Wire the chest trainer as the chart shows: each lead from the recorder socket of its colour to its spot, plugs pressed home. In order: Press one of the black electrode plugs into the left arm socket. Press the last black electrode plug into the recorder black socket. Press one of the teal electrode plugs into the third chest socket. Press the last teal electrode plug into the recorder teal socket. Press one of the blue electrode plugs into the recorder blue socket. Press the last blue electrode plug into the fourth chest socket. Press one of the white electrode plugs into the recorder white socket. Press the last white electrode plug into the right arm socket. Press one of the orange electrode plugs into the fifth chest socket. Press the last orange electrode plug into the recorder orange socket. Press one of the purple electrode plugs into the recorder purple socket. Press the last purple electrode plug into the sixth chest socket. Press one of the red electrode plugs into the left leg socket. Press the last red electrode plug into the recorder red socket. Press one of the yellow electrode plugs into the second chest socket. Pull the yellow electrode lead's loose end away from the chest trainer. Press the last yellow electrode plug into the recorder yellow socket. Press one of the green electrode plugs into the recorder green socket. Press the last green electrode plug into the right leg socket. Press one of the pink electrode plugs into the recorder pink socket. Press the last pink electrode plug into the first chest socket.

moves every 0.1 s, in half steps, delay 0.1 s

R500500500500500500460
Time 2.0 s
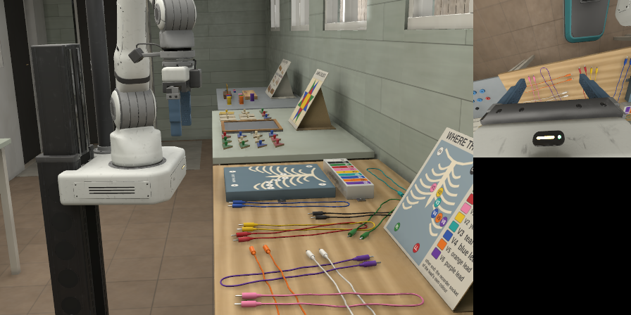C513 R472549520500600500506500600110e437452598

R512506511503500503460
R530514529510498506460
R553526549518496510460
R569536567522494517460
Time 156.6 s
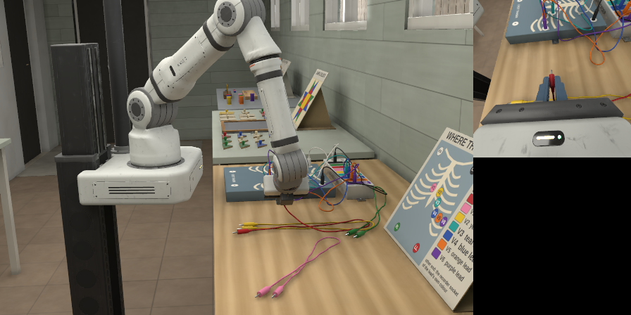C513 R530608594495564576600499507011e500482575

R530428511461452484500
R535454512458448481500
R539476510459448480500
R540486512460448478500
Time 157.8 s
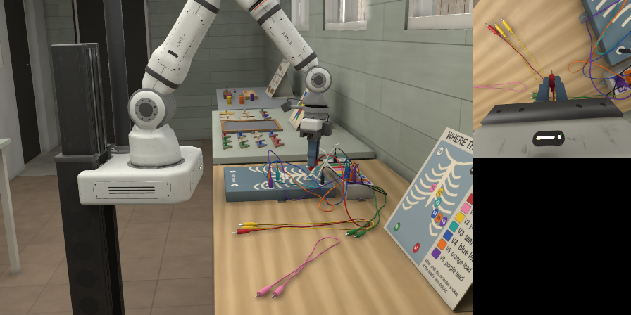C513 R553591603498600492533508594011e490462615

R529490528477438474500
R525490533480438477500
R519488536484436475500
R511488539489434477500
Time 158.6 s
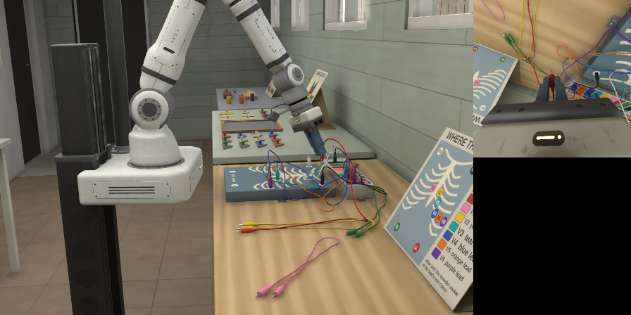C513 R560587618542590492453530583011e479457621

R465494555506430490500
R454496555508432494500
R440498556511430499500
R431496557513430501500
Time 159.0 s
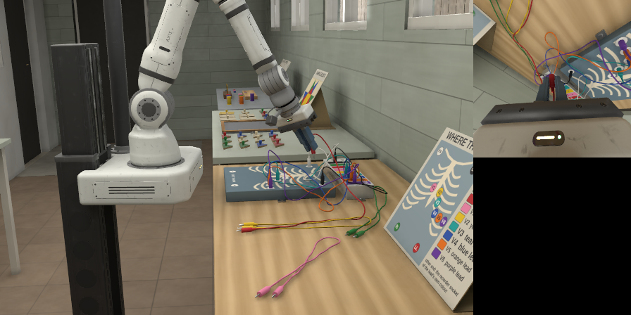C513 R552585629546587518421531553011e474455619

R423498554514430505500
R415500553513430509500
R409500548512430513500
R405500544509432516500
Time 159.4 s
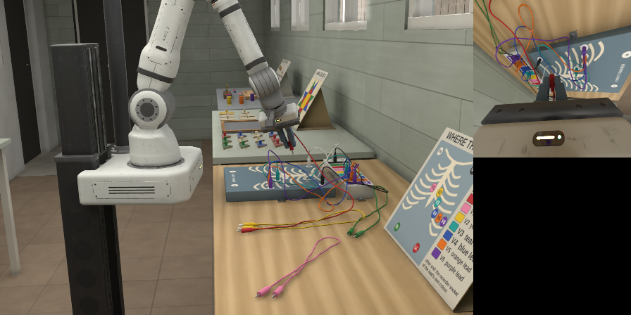C513 R536585640527585545404525511011e472454617

R403500540508432518500
R403502537506432521500
R406506531504432522500
R410514527503434524500
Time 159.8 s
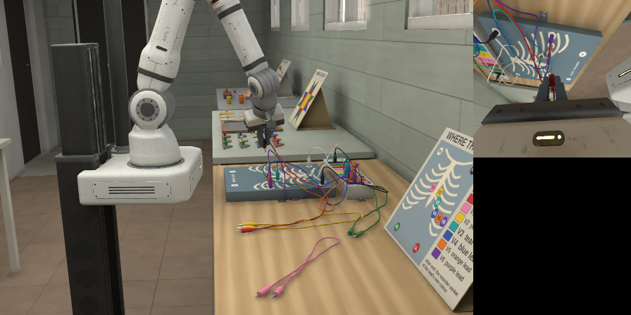C513 R516585648491584554407512465011e474455619

R418536523500438524500
R430560518500444521500
R451580513500460516500
R473588506501476508500
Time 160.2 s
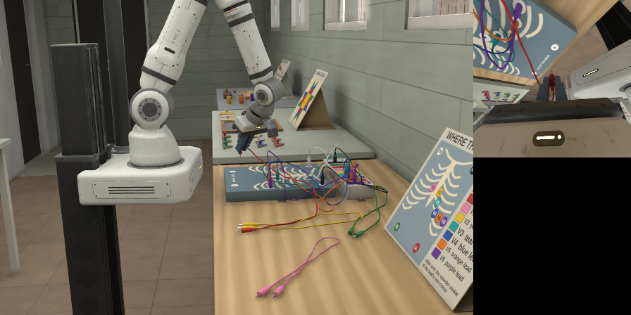C513 R500594653457579543428500430011e491462625

R490580502499490501500
R499564499499496499500
R500536500
R500514500
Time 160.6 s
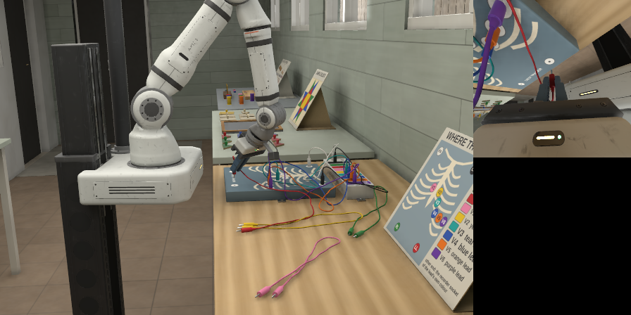C513 R497609653452578539434498425011e504472627

hold
hold
R502504504
R502512507
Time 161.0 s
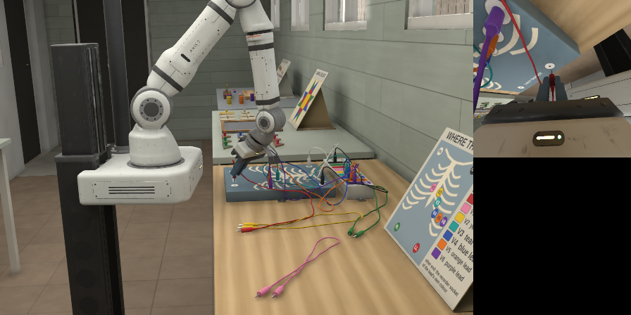C513 R497610653453579539434498425011e505472628

R502516504
R500516500
R500516500
R500516500
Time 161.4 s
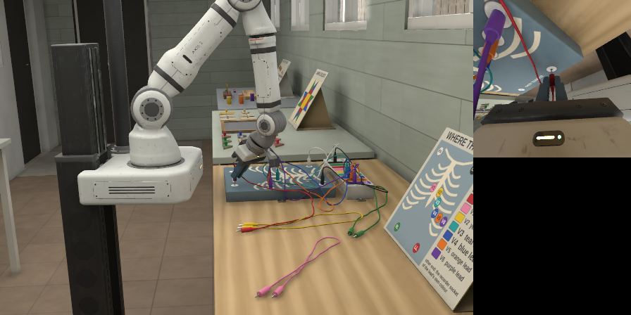C513 R498613654453579539434498425011e508475628

R500512500
hold
hold
R500510500
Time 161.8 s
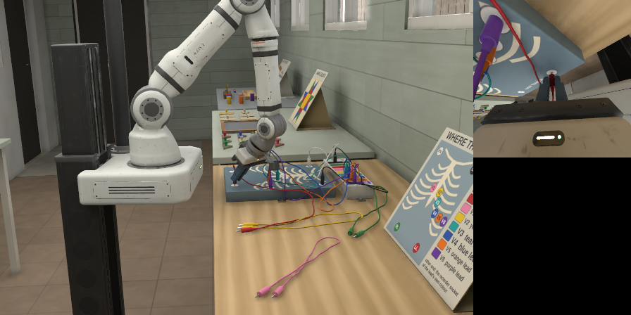C513 R497615654453579540434498425011e509476628

R500516500
R503518500
R501518501
R503514500
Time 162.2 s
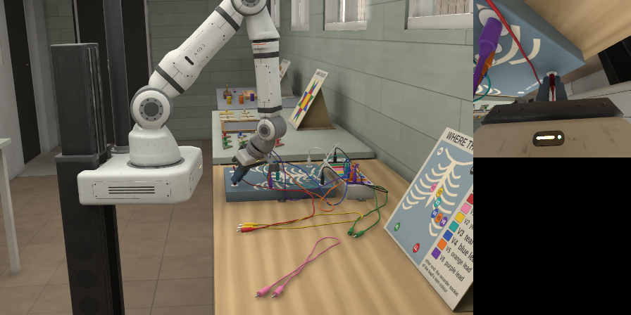C513 R497616654452578540434498425011e511478628

R503512500
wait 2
R503506500
R501500499497500497510
hold
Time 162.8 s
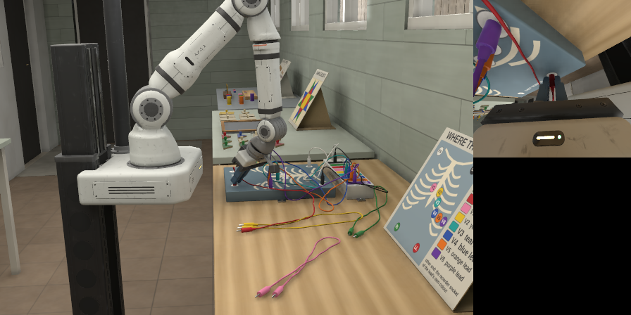C513 R498616654452578540434498425014e510478628

R500498500
hold
R503496500
R512478489
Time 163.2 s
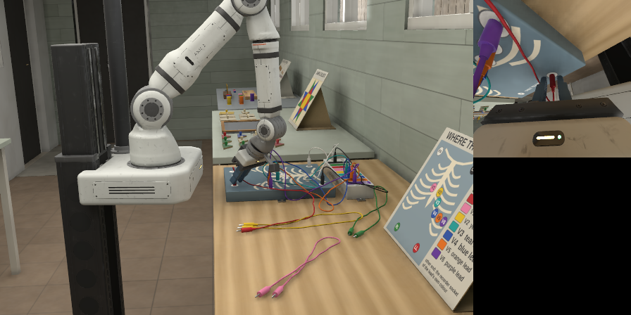C513 R498616654453579539434498425021e510477629

R527456479501502499500
R536432468
R542422465500502494500
R552428466496518480500
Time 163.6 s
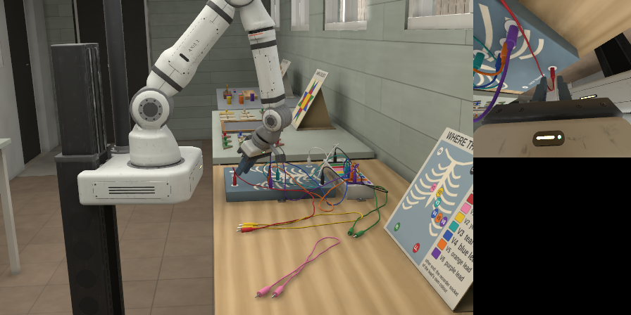C513 R505604648455580540433499426021e500468623

R559442467494536465500
R567458461492550458500
R572472455487554457500
R578482449483556459500
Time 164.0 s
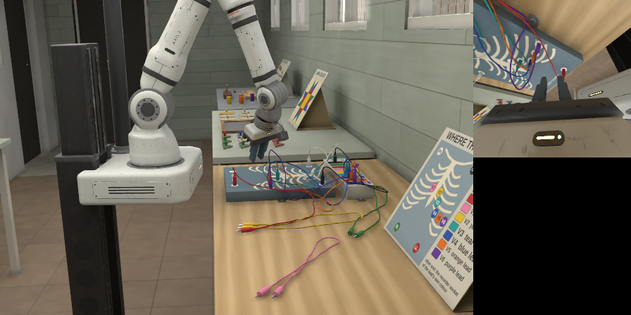C513 R518594640491590544415516449021e481458617

R579482441479554460500
R577482434474554463500
R574482429470556468500
R565486424466556475500
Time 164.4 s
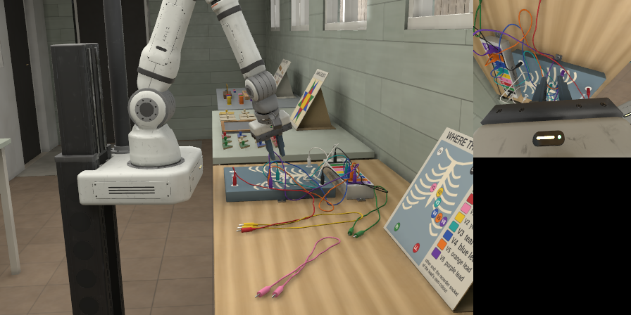C513 R534590627529593524408533480021e471454617

R558488420463558481500
R549490418461558487500
R536494420460558494500
R521500419461560505500
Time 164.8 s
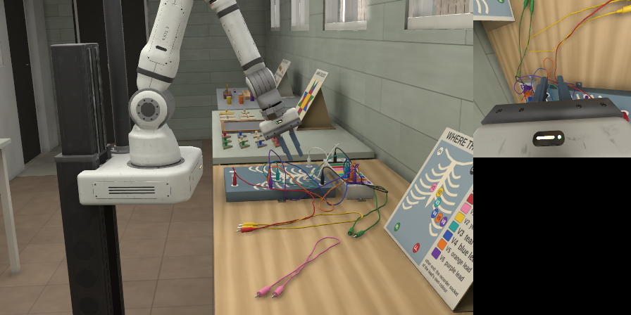C513 R544588610540590485409541508021e473454620

R510504423462560512500
R497510428466560518500
R488512436470560522500
R477516442475562526500
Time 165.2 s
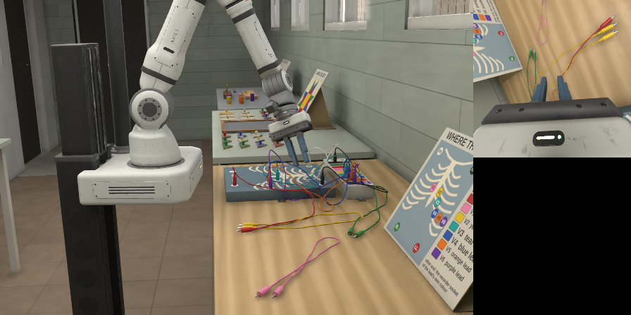C513 R543590595516586452414536537021e485459622

R469518448479562530500
R463522454486562533500
R459522459492562533500
R454522465496562534500
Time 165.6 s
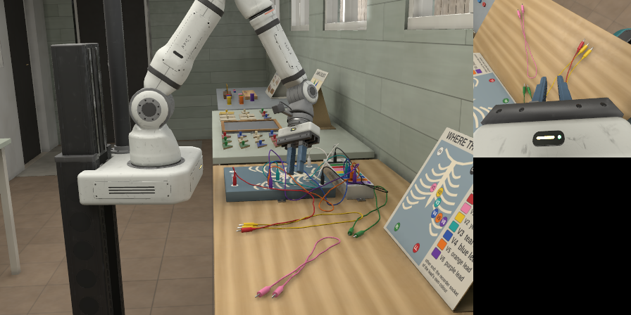C513 R536594585474580445431524568021e500468619

R450524469501560535500
R452530473504560535500
R450540475508558534500
R452562479510554531500
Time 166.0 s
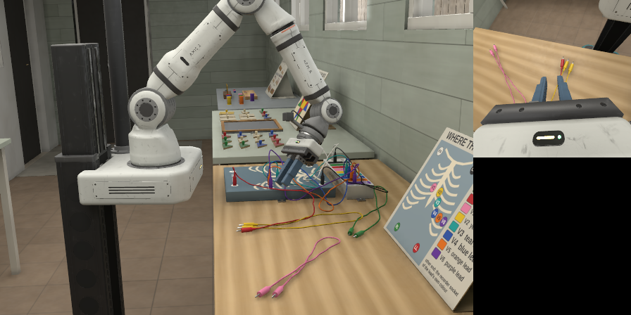C513 R526600580436569467462509592021e513480608

R455580484510544525500
R468578491508528515500
R480562496505512507500
R490534499
